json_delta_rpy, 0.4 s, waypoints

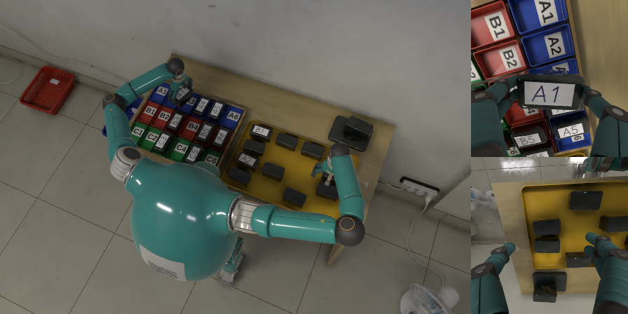R 348 -443 213, 1 -1 -100, 0 100 -1, 111, tips 0 -65 145, 12 64 146, -12 64 146. L 535 330 129, 5 11 -99, 95 -32 1, 92, tips 0 56 146, 12 -53 147, -12 -53 147. Base. Camera -327 -438 1753, 36 22 -90, 40 -91 -6

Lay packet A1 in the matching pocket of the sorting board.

{"right": {"position": {"x": 0.0, "y": 0.1, "z": 0.0}, "thumb": {"thumb_x": 0.0, "thumb_y": -0.4, "thumb_z": 0.1}, "middle": {"middle_x": 0.0, "middle_y": 0.4, "middle_z": -0.2}}, "left": {"position": {"x": 25.6, "y": 149.5, "z": -2.6}, "rotation": {"roll": 0.0, "pitch": 0.0, "yaw": 18.2}, "grip": 0.61, "thumb": {"thumb_x": 0.0, "thumb_y": -14.1, "thumb_z": 0.4}, "index": {"index_x": 0.0, "index_y": 11.2, "index_z": 0.3}, "middle": {"middle_x": 0.0, "middle_y": 11.4, "middle_z": 0.1}}, "base": {"forward": 0.0, "left": -0.1, "turn_left": 0.0}}
